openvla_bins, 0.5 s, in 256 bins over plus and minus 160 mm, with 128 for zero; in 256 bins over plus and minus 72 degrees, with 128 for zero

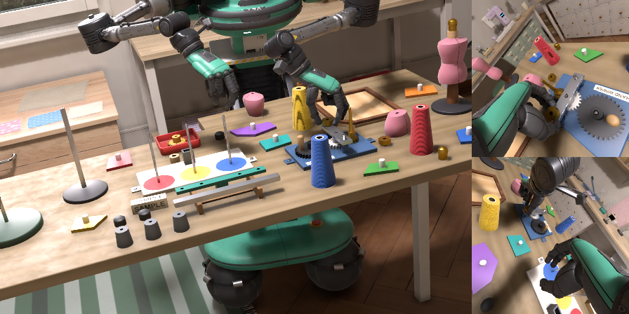R -33 -140 1571, 14 89 42, 77 17 -61, 30, tips 15 24 125, 24 69 125, 6 69 126, -10 40 66, -22 39 60. L 226 -93 1564, 13 90 42, -96 2 27, 26, tips 16 -27 124, 24 -68 125, 6 -68 125, -10 -40 66, -21 -40 59. Camera 671, -14 -90 -42

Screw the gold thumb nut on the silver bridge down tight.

128 128 128 128 128 128 80 128 128 128 128 128 128 128 128 128 128 128 128 128 128 128 128 128 128 138 193 158 17 130 106 120 127 140 124 128 140 124 128 128 124 128 128 125
